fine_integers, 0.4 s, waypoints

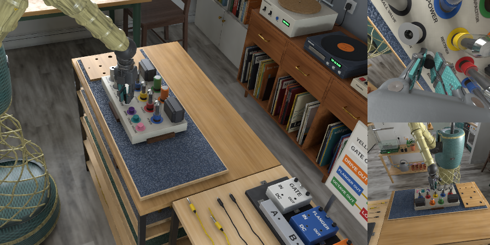R 632 -280 103, 1 1 -100, 77 -64 0, 21. Base. Camera 306 -1494 1096, 33 67 -67, 92 -38 8
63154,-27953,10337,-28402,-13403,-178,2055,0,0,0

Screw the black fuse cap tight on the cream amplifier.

63255,-27929,10352,-31417,-919,-191,885,9,3,0
